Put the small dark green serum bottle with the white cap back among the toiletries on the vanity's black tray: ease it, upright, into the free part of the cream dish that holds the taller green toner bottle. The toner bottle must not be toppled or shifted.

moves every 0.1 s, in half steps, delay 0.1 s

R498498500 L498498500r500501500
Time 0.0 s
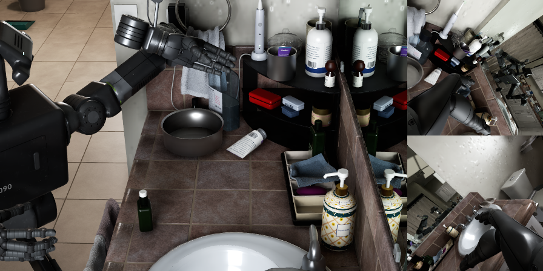C530 R410692506581515556557500418096t515488623i521606624m504606625r487607622l472604602e331760501 L502654610577521440449464422096t515512623i521394624m504394625r487393622l472396602e468673682

L489502492504504501500t500494501i500506501m500506500r500506500l500504502
L477508482508510503500t500489501i500511501m500512500r500512500l500509504
L458516464519522507500t500492501i500512501m500512500r500512500e485474503
L442526451530536512500t500494500i500505500m500505500r500505500e470462509
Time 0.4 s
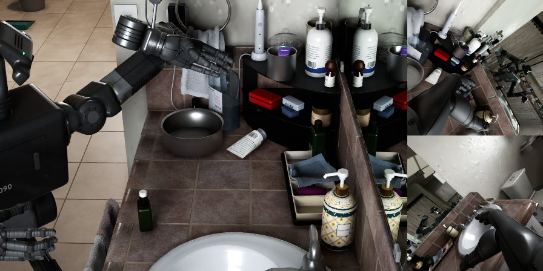C530 R410692506581515556557500418096t515488623i521606624m504606625r487607622l472604602e331760501 L500656608575524438447465423087t515504624i521403626m504402625r487402622l472402605e468672682

L435528444538546513500r500504500l501503502e456452517
L437528444542550516500t500488501i500505500m500502500e459456515
L442524449542552518500t500497500i500502500m500503500e473466503
L448524450543552518500t500490501i500505501
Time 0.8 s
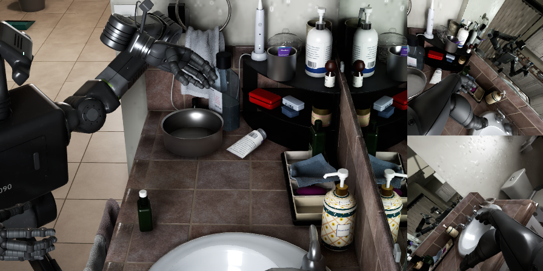C530 R410692506581515556557500418096t515488623i521606624m504606625r487607622l472604602e331760500 L488662597553546428429477433074t515496625i521409626m504406625r488407622l472406607e462664684

L450522450542552518500t500503500i500499500
L452524451542552516500
R498500498 L450524448542552516500t500505499
L450524448542552516500
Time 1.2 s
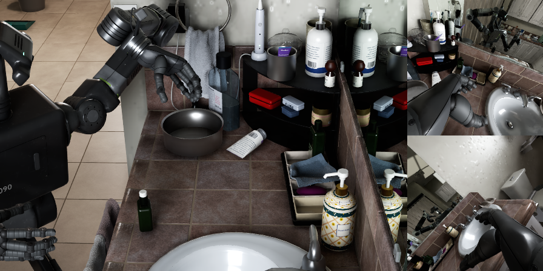C530 R410692506581515556557500418096t515488623i521606624m504606625r487607622l472604602e331760500 L477668588522569431412484455073t515497625i521409626m504408625r488408622l473406608e459659682

L447528446544552516500
L447534444542552516500
L446548441542550516500e509454439
L446562441538548517500e520462433
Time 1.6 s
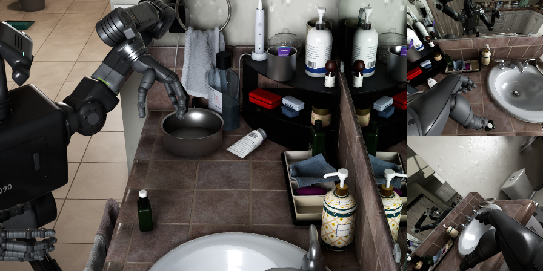C530 R410692506581515556557500418096t515488623i521606624m504606625r487607622l472604602e331760500 L467674579494587451403483482075t515498624i521408626m504408625r488408622l473406608e458650674

L455566455530536514500e525478440
L470558472517522507500e521492463
L488540490
L496518497500502500500
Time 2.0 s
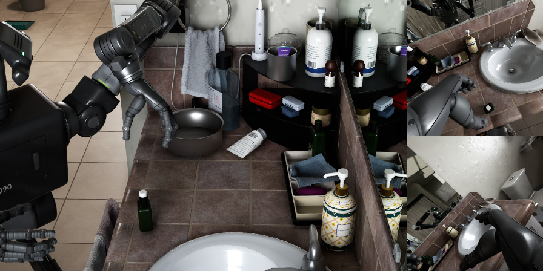C530 R410692506581515556557500418096t515488623i521606624m504606625r487607622l472604602e331760501 L459686572479593469403478499075t515498624i521408626m504408625r488408622l473406608e462644663

hold
hold
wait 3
L498496502
hold
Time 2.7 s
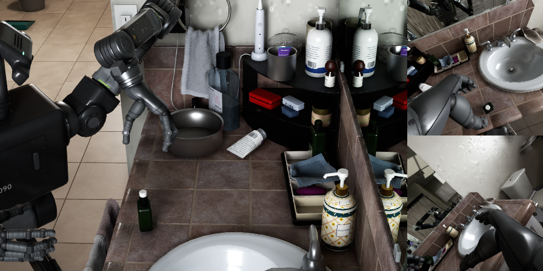C530 R410692506581515556557500418096t515488623i521606624m504606625r487607622l472604602e331760501 L459688572479593469403478499075t515498624i521408626m504408625r488408622l473406608e463645663

hold
hold
R500500500 L500500500
R500512498e472502485 L500510498e486500501
R502528498502500500500e449508468 L503528496502500500500e475506504
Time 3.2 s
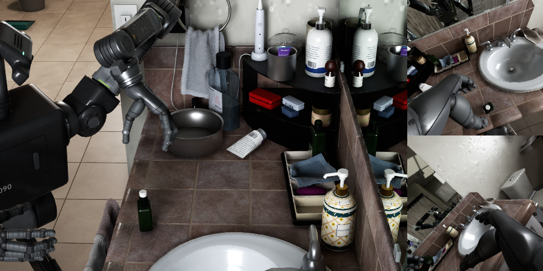C530 R410692506581515556557500418096t515488623i521606624m504606625r487607622l472604602e331760501 L459687572479593469403478499075t515498624i521408626m504408625r488408622l473406608e463645663

R501548496e434518460 L501546496e469520503
R501560496502500500500e420516457 L501558496502500500500e473534503
R506572491502500502500e417516463 L501562496e479544502
R510578488503500505500e444528472 L502556498e486548501
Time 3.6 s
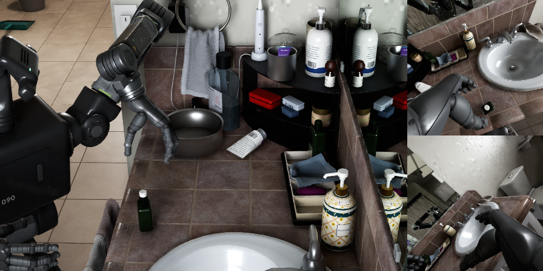C530 R411702505581515556557501418096t515488623i521606624m504606625r487607622l472604602e320763495 L459697571479593470403477499075t515498624i521408626m504408625r488408622l473406608e458648663

R513582484507500505500e478550486 L500548500e489552502
R515588482509500506500e499566494 L500546502e489556502
R518596481509500508500e503572496 L497546504e487558504
R518596479509500508500e505574497 L497544504e485558506
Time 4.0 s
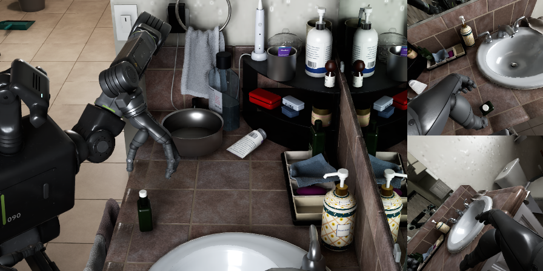C530 R413719502581515557557507418096t515488623i521606624m504606625r487607622l472604602e312771491 L459707571479593470403477499075t515498624i521408626m504408625r488408622l473406608e456657664

R515582482507500507500e510566488 L495534505498500500500e483560507
R510552489e513548480 L493516507e478550509
R502518498 Le481526507
R498500502500500500500 L495494505
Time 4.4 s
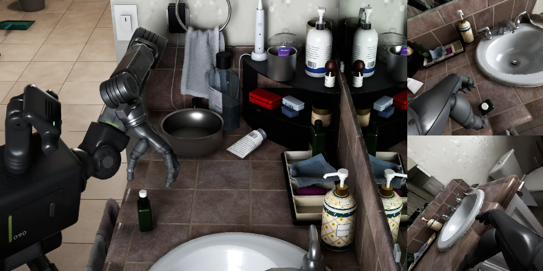C530 R416733499580516558556513418096t515488623i521606624m504606625r487607622l472604602e314783489 L459713571479593469403477499075t515498624i521408626m504408625r488408622l473406608e453668665

hold
hold
L502502500500500500500
L500504498t500496500i500502500m500503500r500503500l500502501
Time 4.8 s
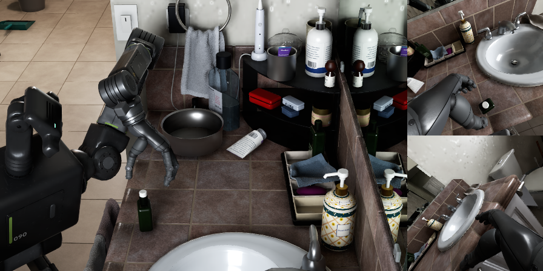C530 R416732499580516558556513418096t515488623i521606624m504606625r487607622l472604602e314784488 L458712572479593469403477499075t515498624i521408626m504408625r488408622l473406608e451669665

L496514497t500491500i500507500m500508500r500508500l500508502e515504496
L493532495t500488500i500511500m500512500r500512500l500511501e528506490
L489556490t500495500i500510500m500506500r500505500l500506501e528504486
R500498502 L488572488t500496500i500504500m500505500r500505500l500504500e530502478
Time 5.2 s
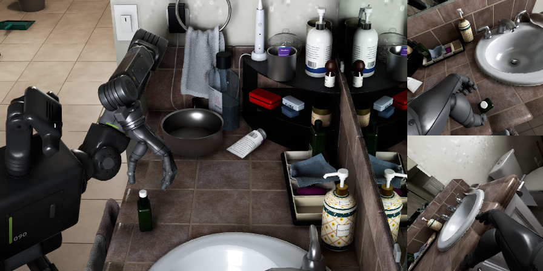C530 R416732499580516558556513418096t515488623i521606624m504606625r487607622l472604602e314784488 L458716571479593469403478499057t515489624i521417626m504417625r488417622l473416609e453669665

L488570488t500497500i500501500m500501500e532504475
L489560490t501485498i500506499m500505499e528502476
L491544493t499500500i500501500m500501500e515496480
L492532497t500490499i500507499m500504499
